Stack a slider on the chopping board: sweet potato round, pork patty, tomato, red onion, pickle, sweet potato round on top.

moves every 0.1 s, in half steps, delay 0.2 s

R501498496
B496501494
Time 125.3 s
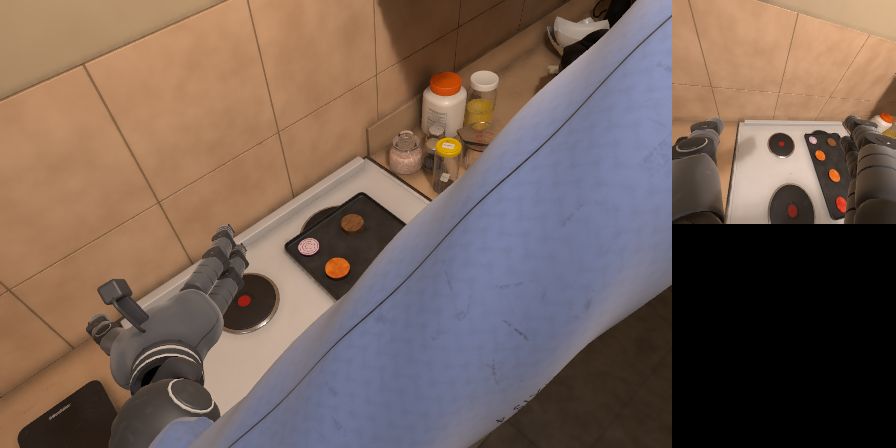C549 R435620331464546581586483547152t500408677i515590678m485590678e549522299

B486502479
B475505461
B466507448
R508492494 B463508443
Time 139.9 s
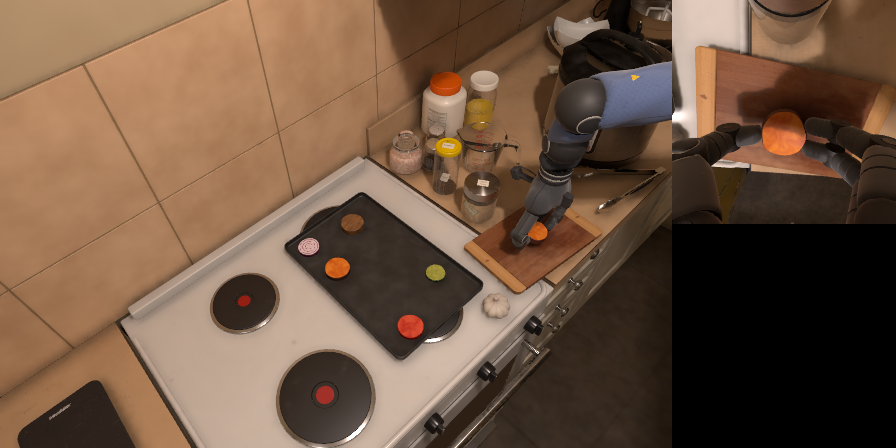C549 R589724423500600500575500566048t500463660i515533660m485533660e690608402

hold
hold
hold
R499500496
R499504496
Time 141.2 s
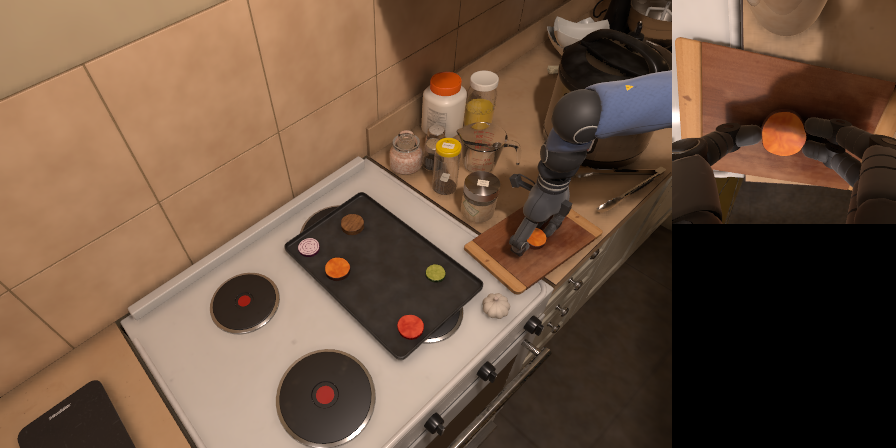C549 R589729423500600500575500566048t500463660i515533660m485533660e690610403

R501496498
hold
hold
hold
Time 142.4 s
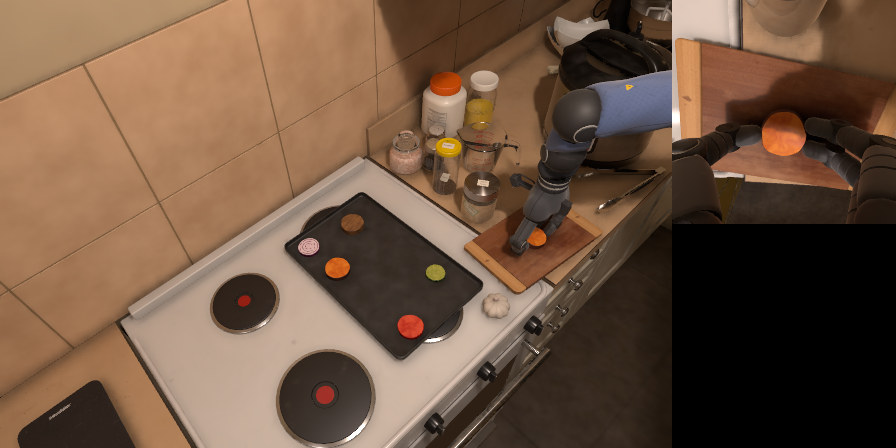C549 R589729423500600500575500566048t500463660i515533660m485533660e690610403

Rt500501502i500502504m500502504
Rt500498505i500505507m500505507
Rt500497506i500506508m500506508
Rt500496505i500506507m500506507
Rt500494504m500506505
Rt500495501i500506504m500507504
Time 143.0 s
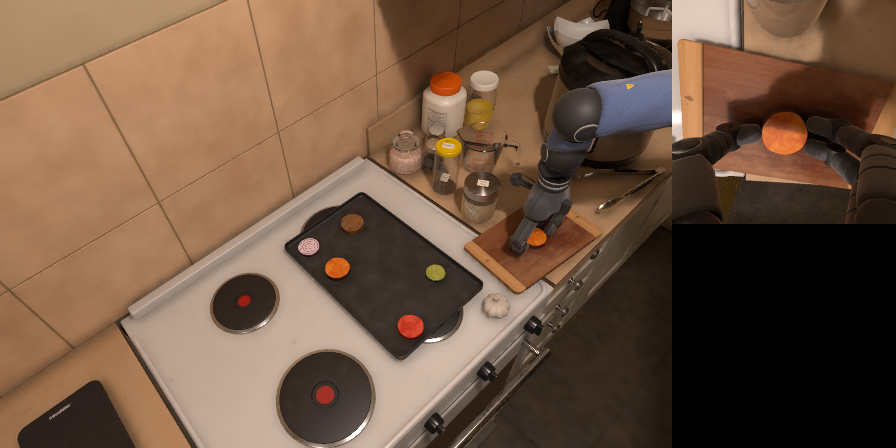C549 R589728423500600501575500566053t500461664i515537666m485536665e690610403

Rt500496499i500507504m500507504
Rt500499497m500507504
Rt500502496i500508503m500508503
R502508499t500502500m500508503
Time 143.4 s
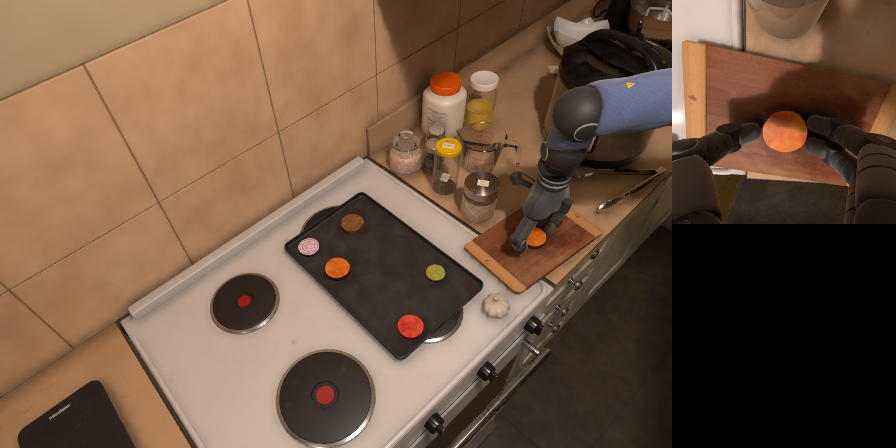C549 R589727423500600501575499566056t500459666i515538669m485538668e690610403

R502506499t500500503i500509503m500509503
R504502499t500499504i500509502
R504498499t500498503i500509502m500509503
R503494497
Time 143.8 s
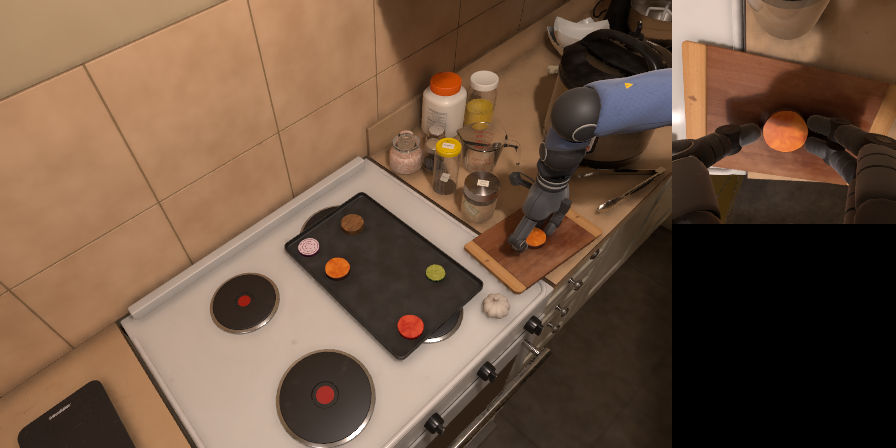C549 R588727423501600501575498566056t500460665i515539670m485538669e689609403

R501490496i500504500m500507501
R501482496i500499499m500504500
R501474496i500495498m500498498
R501468496i500494499m500494498
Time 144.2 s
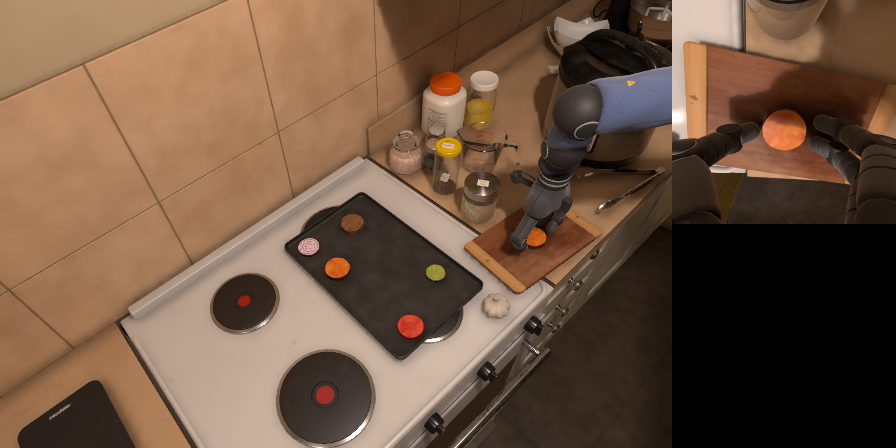C549 R589726423500600501575499566066t500458668i515547671m485546672e690610403

R499468496i500495499m500494498
R499470498
R499478498
R501486498
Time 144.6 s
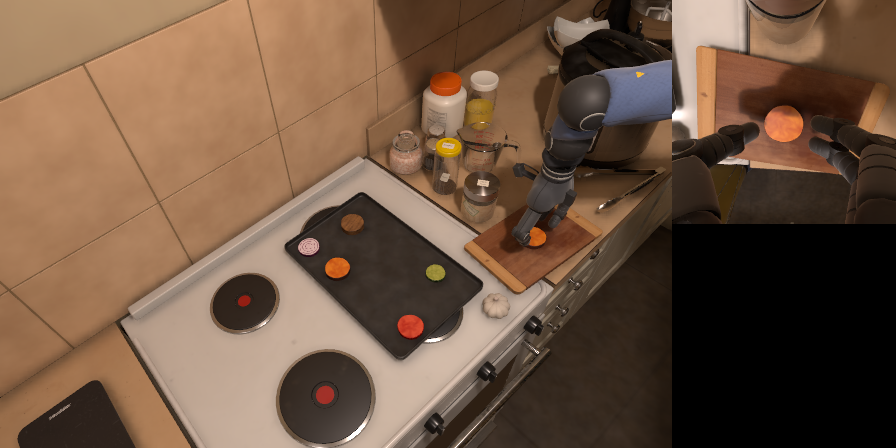C549 R589721423500600501575500566062t500458668i515542670m485543670e692608402

hold
hold
hold
R486488490504500501500t500499501i500501501m500500501
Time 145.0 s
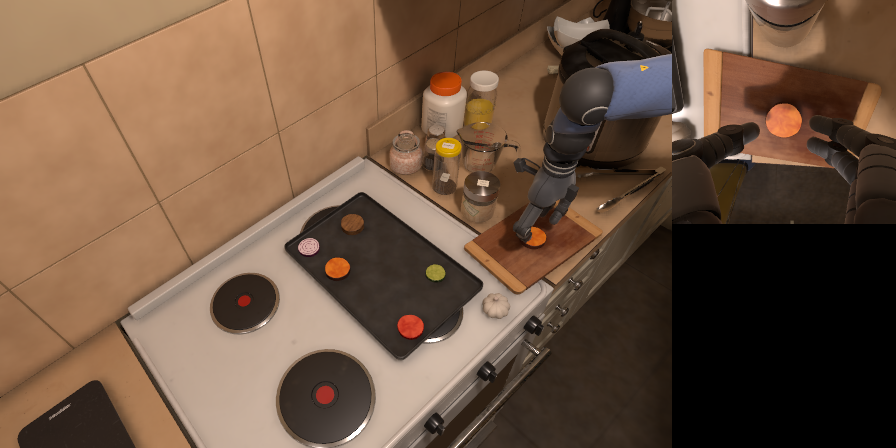C549 R589718423500600500575500566061t500458668i515541670m485541669e692608401

R467480485505498503500e485486502
R444468479509496506500t500500501e474476503
R426462474512494509500e466470503
R409458475514494510500
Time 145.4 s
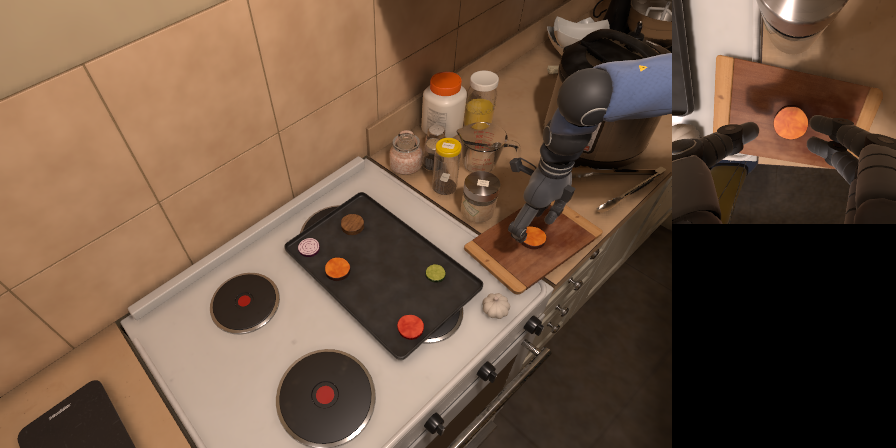C549 R584716422498600503574499567062t500457668i515542670m485541670e690606402

R400460479514494510500
R394464486513494512500
R393468490511494511500e431474508
R391472495511494511500e428474507
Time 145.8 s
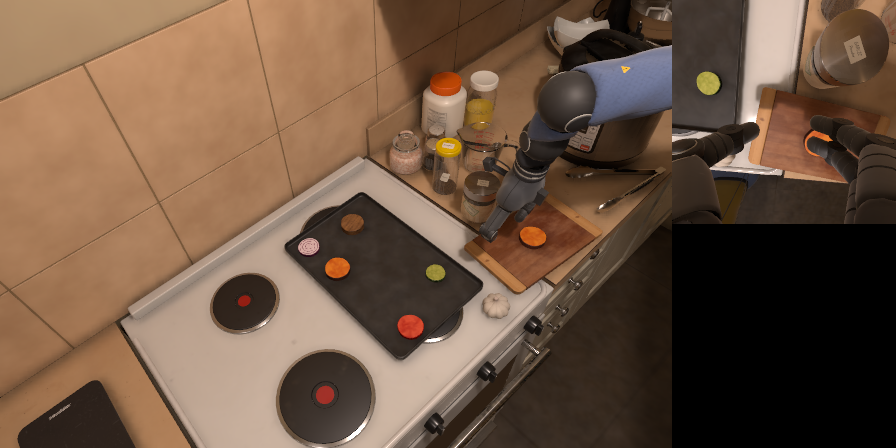C549 R565708418492599513572497570061t500458669i515542670m485541670e679598403

R390476499513494512500e426478507
R391482506515494512500e425488509
R391488512513494512500e425494509
R391492520513494512500e430518514
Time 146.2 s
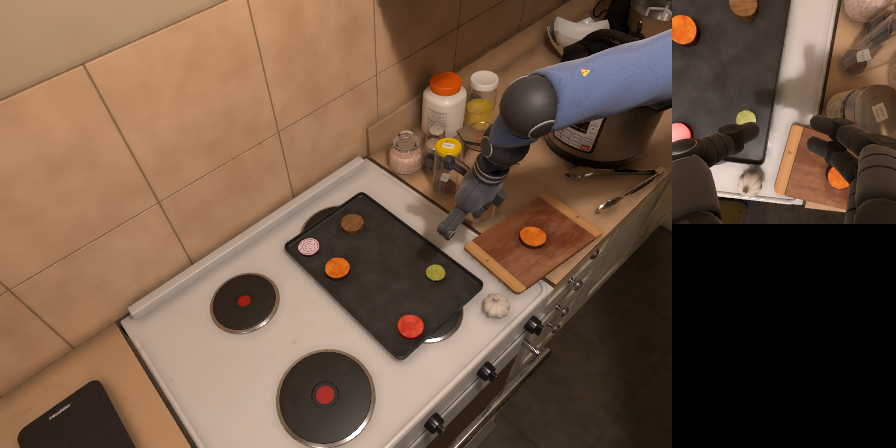C549 R542703418484597521569496572061t500458669i515542670m485541670e661591405

R392498525515494512500e435536520
R394506531515496512500
R397508536515496512500
R400516541515494512500
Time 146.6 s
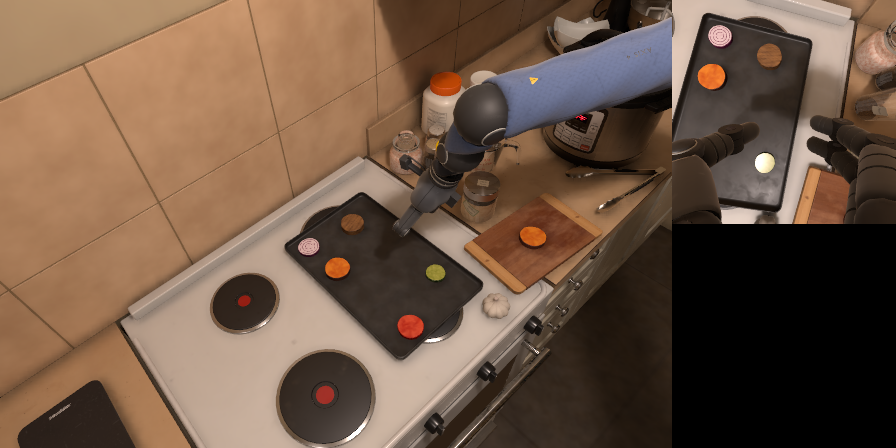C549 R519702423476593529566494575061t500458669i515542670m485541670e644592407

R405522545515494514500
R414536551515494514500e447538511
R423544554515494512500
R442550546514494510500
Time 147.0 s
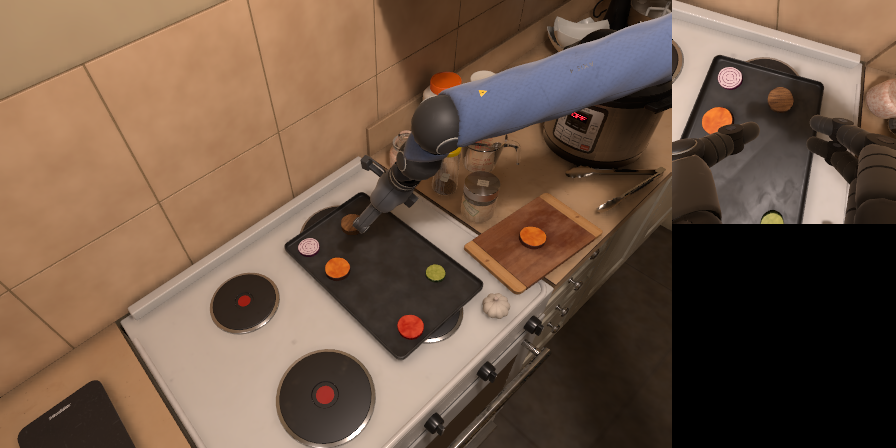C549 R498707433468588536564492576061t500458669i515542670m485541670e629597409

R461554535512496509500
R484546522508498508500
R497532512
R503516505
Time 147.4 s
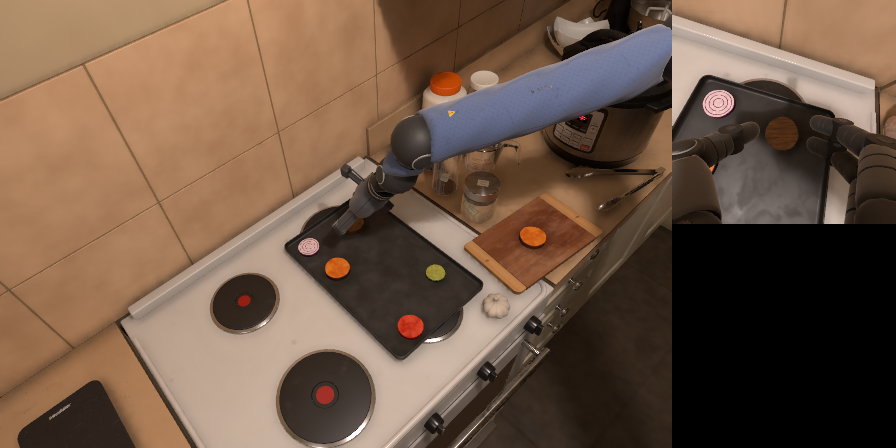C549 R486718442462583542562489578061t500458669i515542670m485541670e620604410

hold
hold
hold
hold
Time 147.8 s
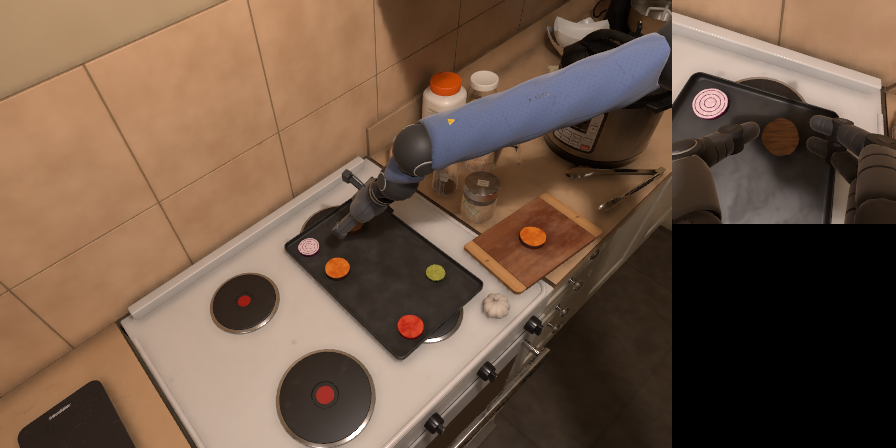C549 R486721443461582543562489578061t500458669i515542670m485541670e620608412

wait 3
R501498498
R498500499
R496504501
R496506499
R501506498
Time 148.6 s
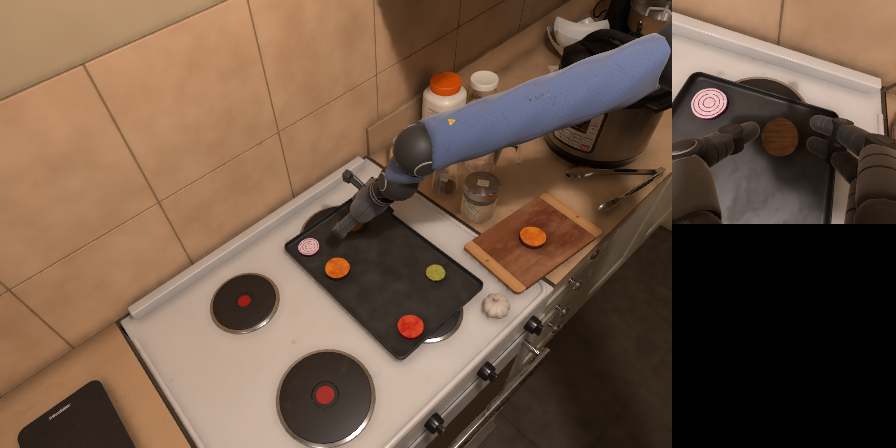C549 R486721443461581543562489578061t500458669i515542670m485541670e620608412

R501504496
R501504498
R499506498
R499506498
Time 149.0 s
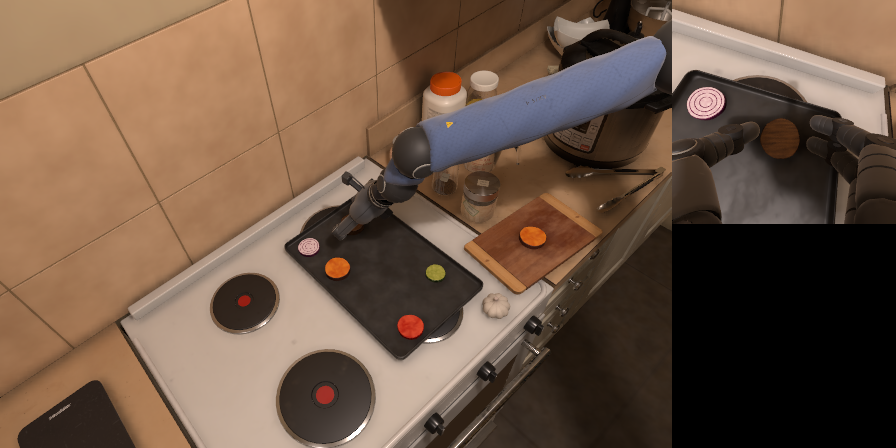C549 R485723444461582543562489578061t500458669i515542670m485541670e619609412

R501506496
R501506496
R501504496
R499502498
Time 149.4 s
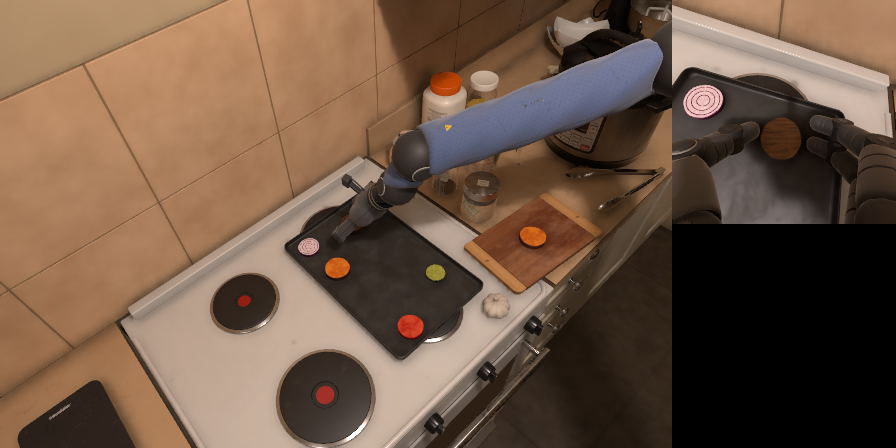C549 R485725444461582543562489578061t500458669i515542670m485541670e619610412

R499502498
R499504496
R501504496
R501502496
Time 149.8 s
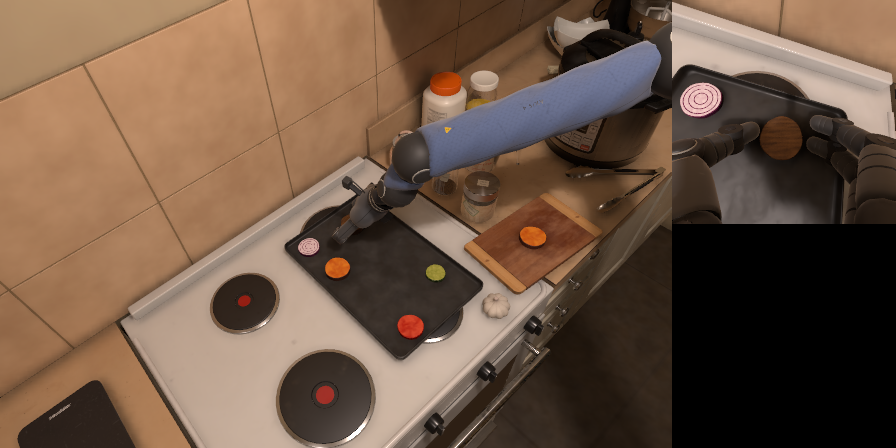C549 R485727444461581543562489578061t500458669i515542670m485541670e619611412

R501496498
hold
hold
hold
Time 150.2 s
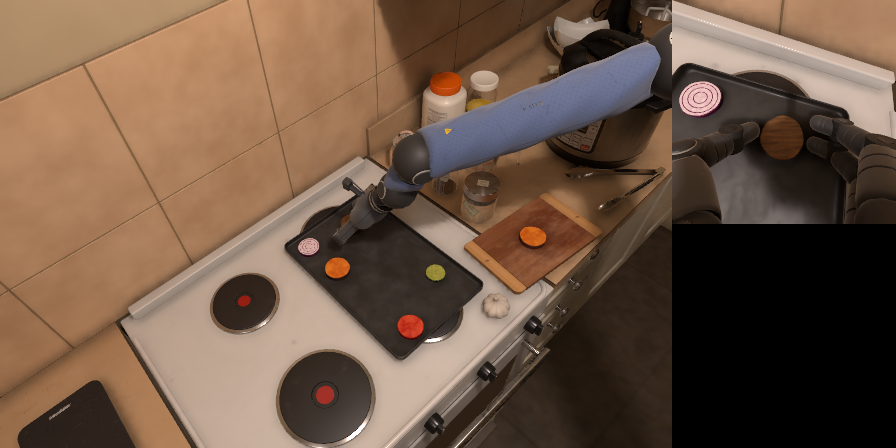C549 R485727444461581543562489578061t500458669i515542670m485541670e619612412

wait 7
R499496496
hold
hold
hold
R498502499t500504495i500495493m500495493
R495506503t500505492
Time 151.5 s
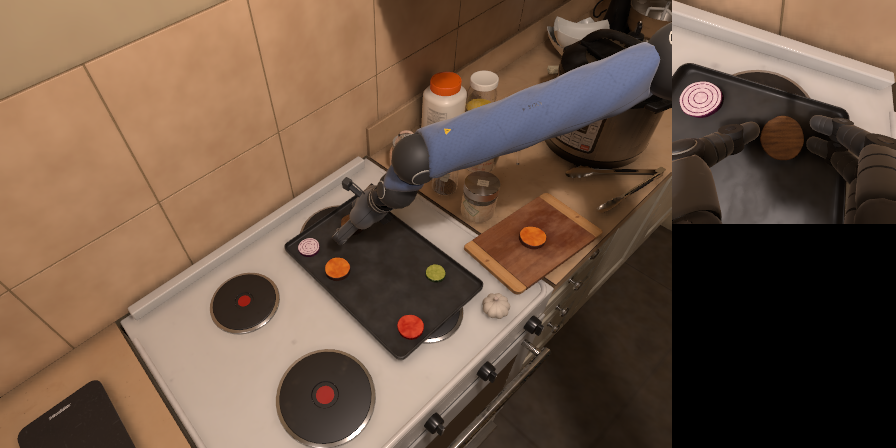C549 R485727444461581543562489578061t500458669i515542670m485541670e619612412

R495508505i500495493m500496493
R495506503i500496495m500497495
R498502501
Rt500501499
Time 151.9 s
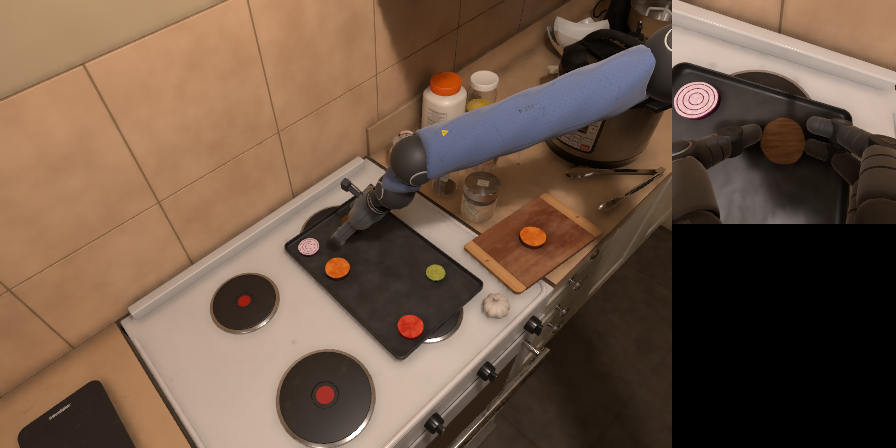C549 R484729445461582542562489578052t500462661i515536663m485537663e618613413

Rt500503498
Rt500502501i500500499m500498499
Rt500504501i500497499m500495499
Rt500506500i500495498m500493498
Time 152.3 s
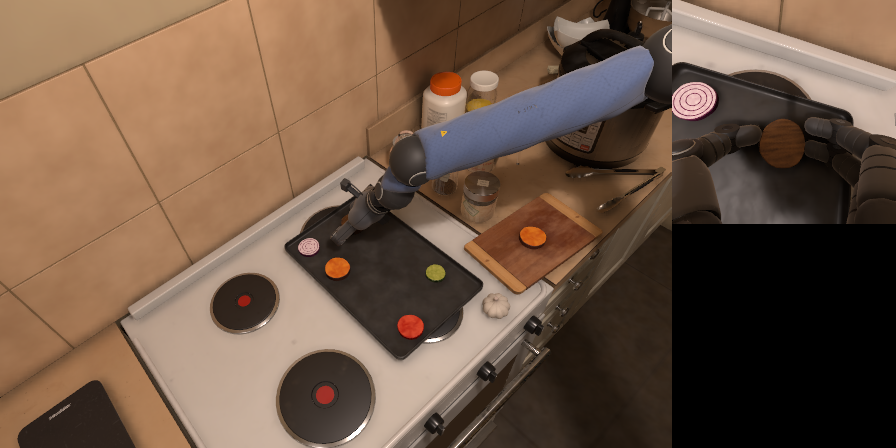C549 R484730445461582542562489578050t500462660i515533660m485535661e617613413

R499492496
R499486496t500505498
R499478498i500499500
R501472498t500503498
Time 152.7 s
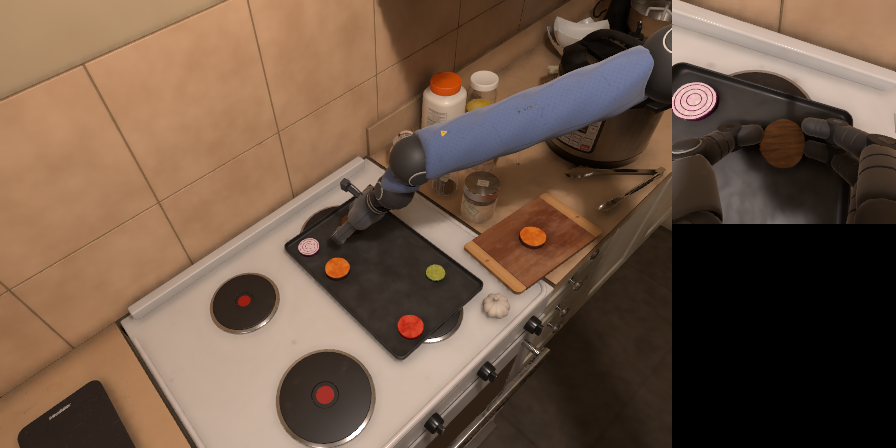C549 R484729445461582543562489578045t500464661i515529659m485534660e617613413

R505466497i500501501m500495499
R507466496t500502499
R510470494m500496499
R512478495t500502499i500501500
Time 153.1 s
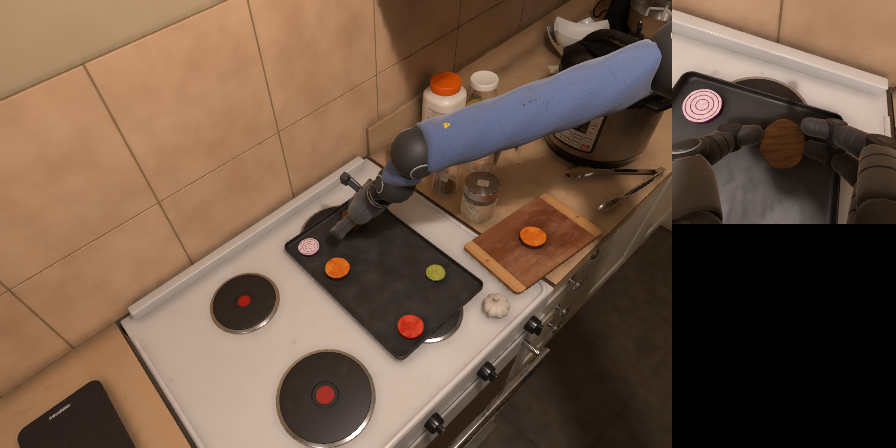C549 R485724445461581543562489578045t500464660i515529659m485534660e619611412

R507486496
Rt500502499
Rt500502499
hold
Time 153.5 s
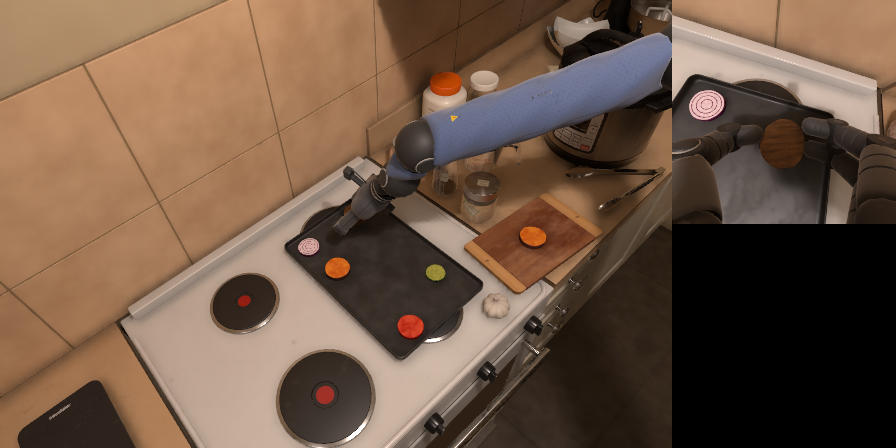C549 R486720445461581543562489578046t500463660i515530659m485534660e621609412

R501496496
R513488491
R527480485500502500500
R546468475500504500500
R563462467500506500500e551476497
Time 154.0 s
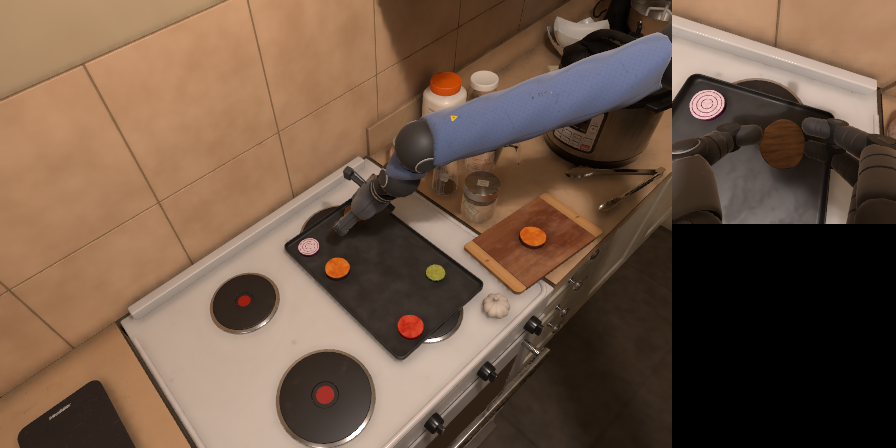C549 R487720444461582543562489578046t500463660i515530659m485534660e622608412

R578458465501508498500
R590460464499508498500
R594464465499506498500
R598468468499506498500
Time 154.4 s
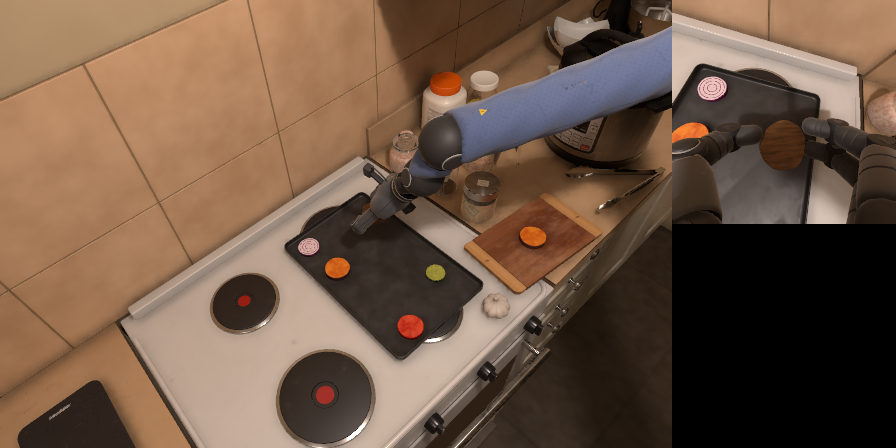C549 R500713439462581544565489575047t500463660i515530659m485534660e633603411

R601474469499508498500e587494492
R603478472499508498500e589498491
R602482474499508498500e594504490
R604486476499506498500e599512487
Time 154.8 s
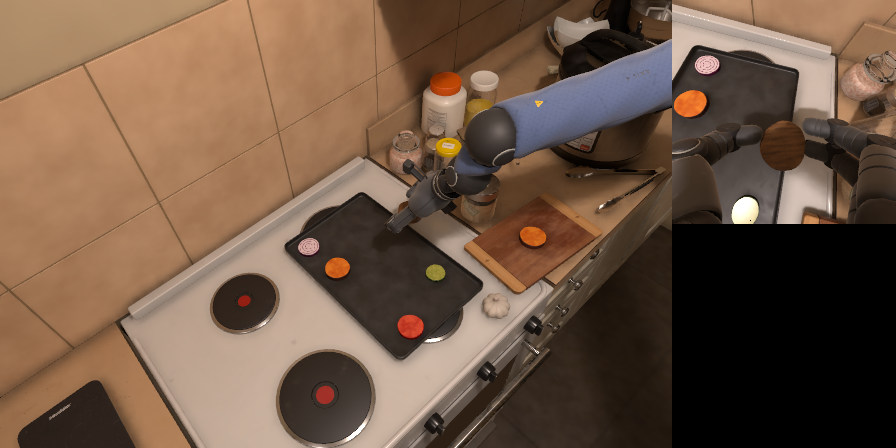C549 R520707432465582546568489572047t500463660i515530659m485534660e651601410

R605494479499506498500e599520485
R607496481499508498500
R606502485499508498500
R605508487499508498500
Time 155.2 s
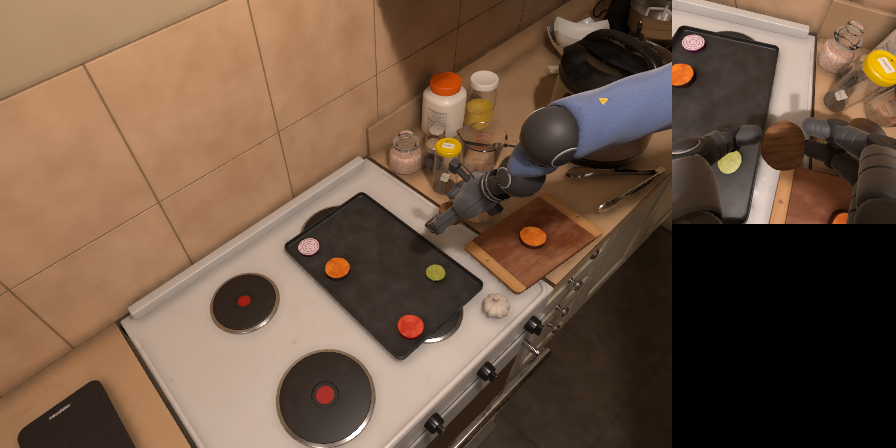C549 R542705427467582547571490569047t500463660i515530659m485534660e672602407

R606514491499508498500
R603520493499508498500e603558470
R596528497499508498500e596558468
R585534500501506498500e587574470
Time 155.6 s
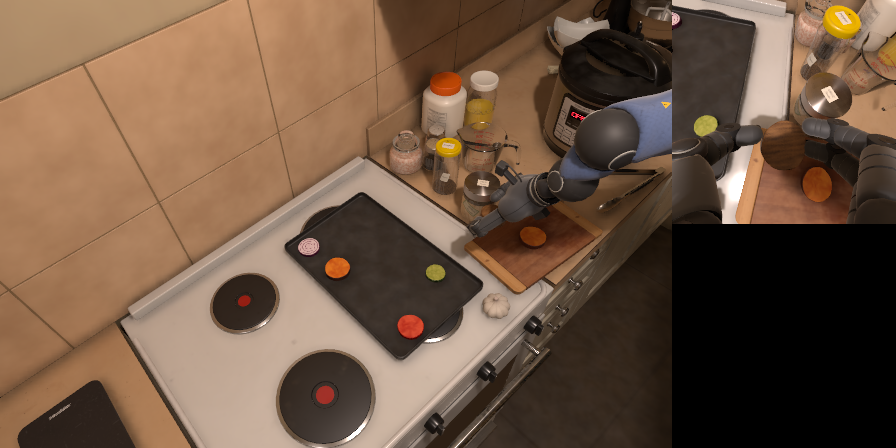C549 R564706425470583548575490566047t500463660i515530659m485534660e693611402

R568540502501506498500e566576477
R553542502499508498500e548562482
R534540503499508498500e528540489
R520536501e521528491
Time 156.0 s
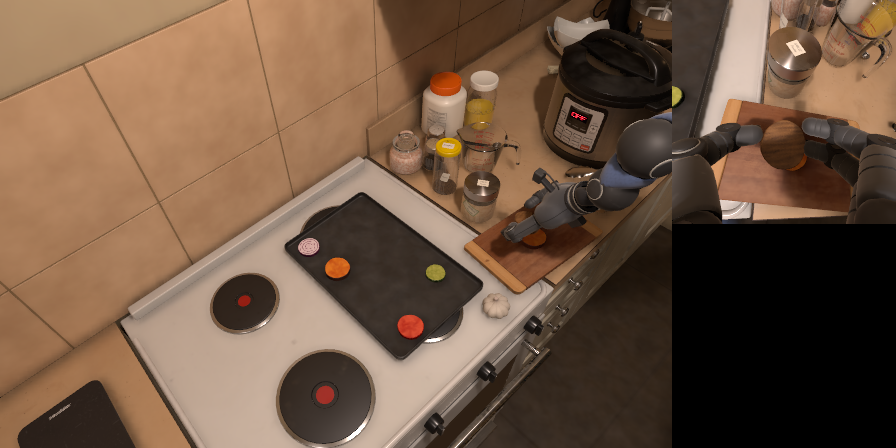C549 R582714425472583549578490562047t500463660i515530659m485534660e711625396

R509526498e512520495
R505516497500502500500e509518496
R501508496500502500500
hold
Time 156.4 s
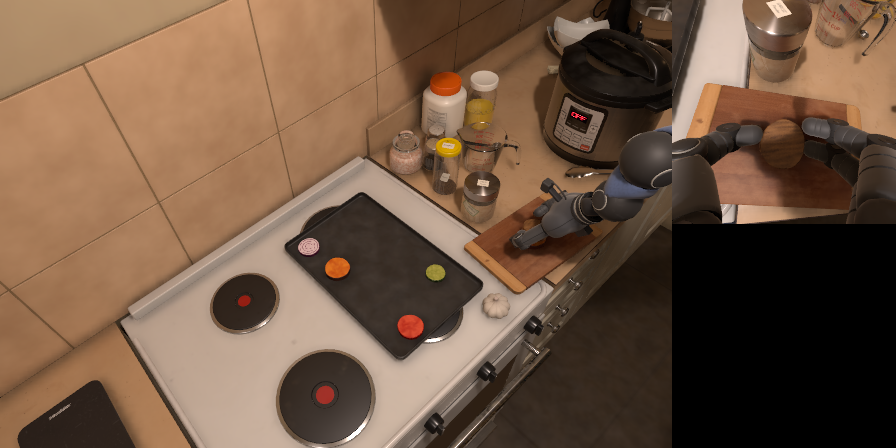C549 R587722426475583549580489560047t500463660i515530659m485534660e714630395

hold
R501494496
R502490494t500502501i500503503m500498502
R502488492t500498506i500507507m500503506
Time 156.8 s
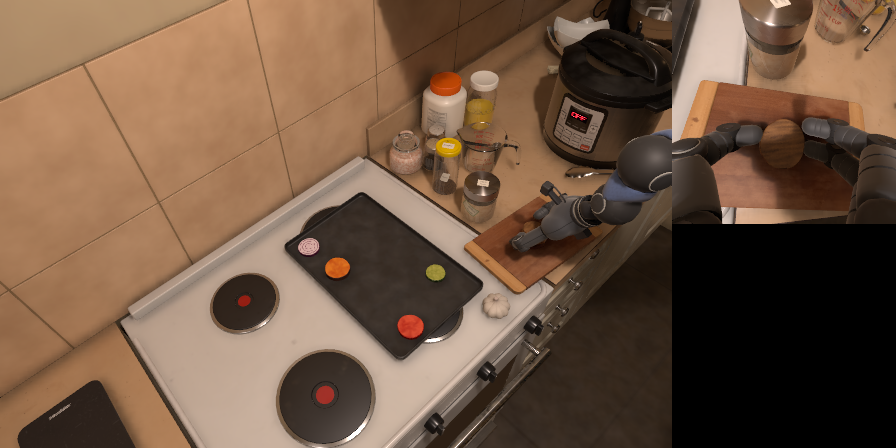C549 R587723426475584549580489559047t500463660i515530659m485534660e714631395

R503486490t500495507i500510509m500504507
R502484492i500508508m500506508
R502482494t500497503m500504505
R502478494t500496503
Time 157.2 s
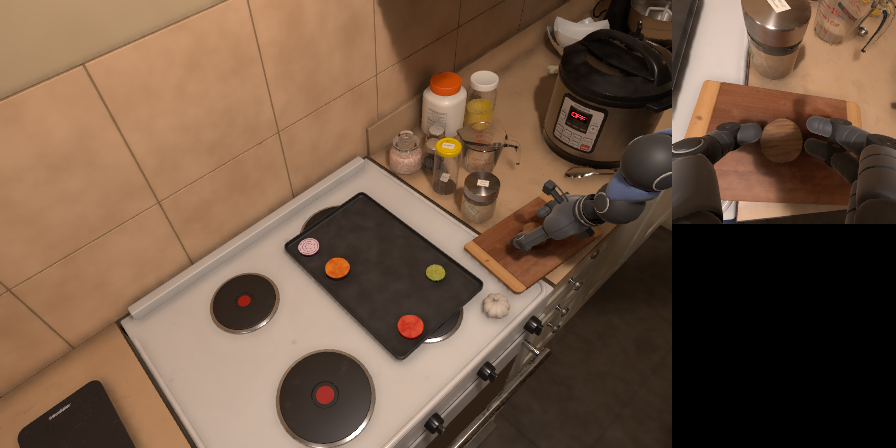C549 R588721425475583549580489559056t500460666i515538667m485538667e714631395

R501472496t500499501
R499468496t500501499
R499468496
R499474498t500500499
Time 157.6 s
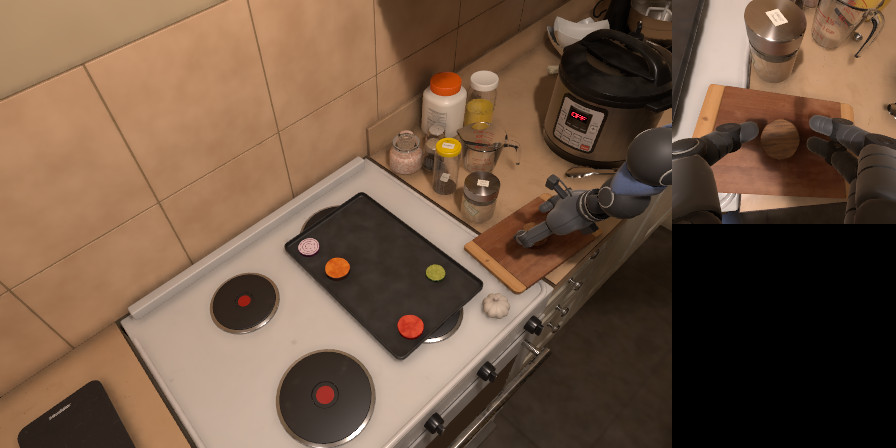C549 R588717425475583549580489559062t500457669i515541670m485542671e715631394

R499482498t500499501
R499490498t500499501
hold
hold
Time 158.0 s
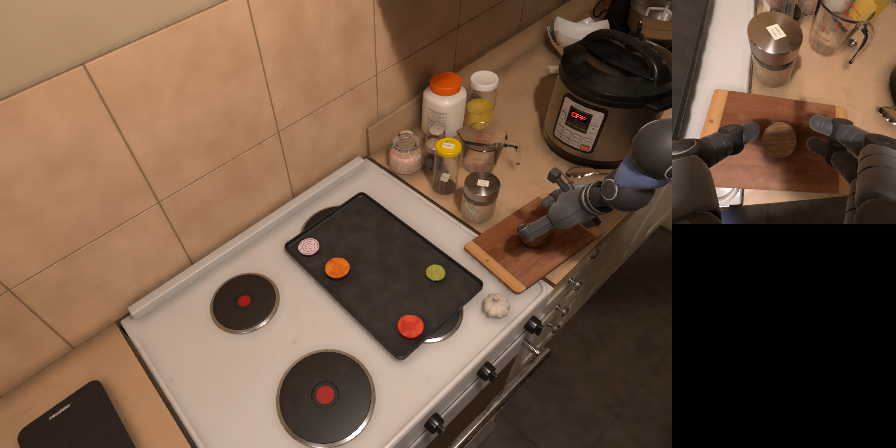C549 R588713424475584549580489559061t500457669i515541670m485542671e715629394

R489490489499498498500t500502498i500496494m500496494
R475482479495494495500t500505492i500495492m500495492
R456474465492490492500m500495493e451454522
R440470455488488491500m500498496e429440526
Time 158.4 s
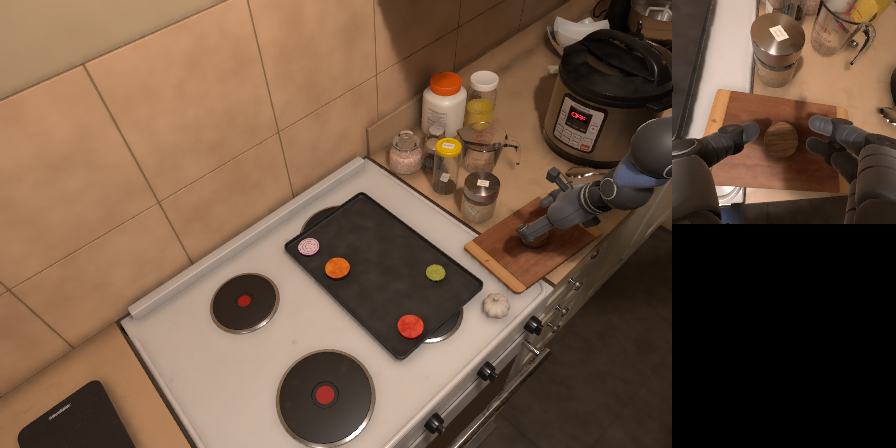C549 R587712423475584548579489560058t500458668i515538667m485539668e714629395

R426468445486488490500t500501499i500501500m500501500e411432530
R417472440487488488500t500500505i500498500m500498500e398436532
R413476437487488488500t500498503i500500499m500500499e391436528
R414482435485488488500t500501499i500499500m500499500e392440523
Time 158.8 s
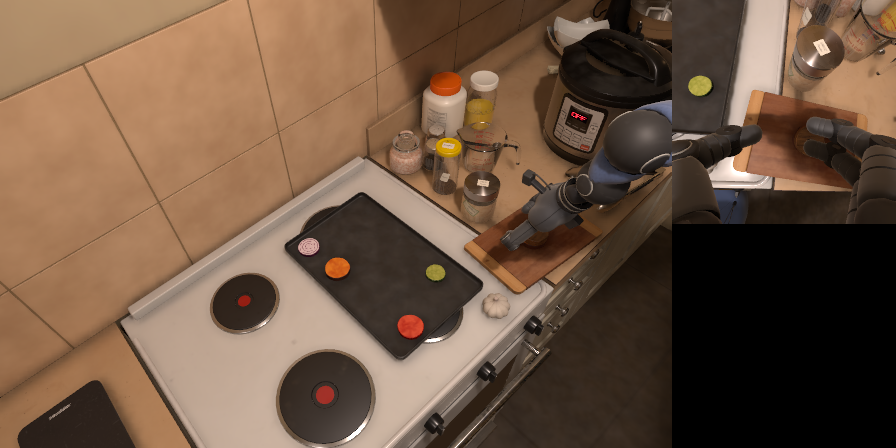C549 R574707414478589539573489567051t500462661i515536663m485536663e698616401

R414486435484486490500t500504497i500497498m500497498e394450517
R414494435486486490500t500501497i500501500m500501500e393462514
R414502435486488490500i500501500e389468511
R412506435486488490500m500502500e385458502
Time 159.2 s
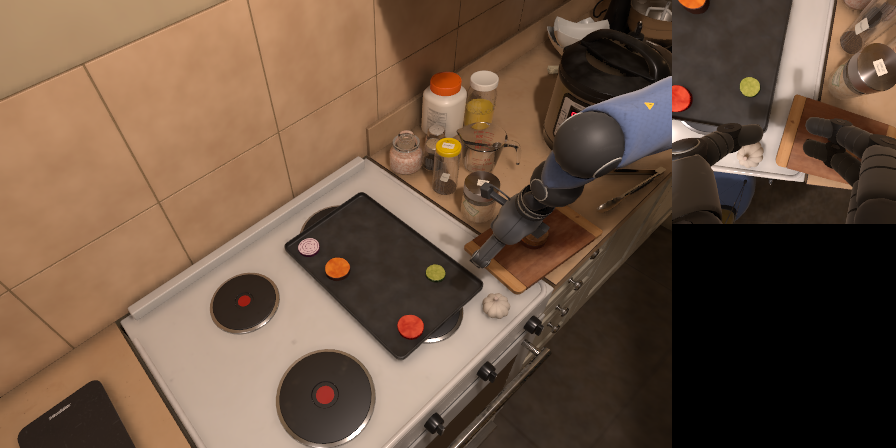C549 R555704401483594528566490574048t500464662i515534662m485534662e674601406

R411510437486486490500e384452493
R415516438486486490500e386468492
R419526439484486490500e391494497
R421534439484488490500e392512500
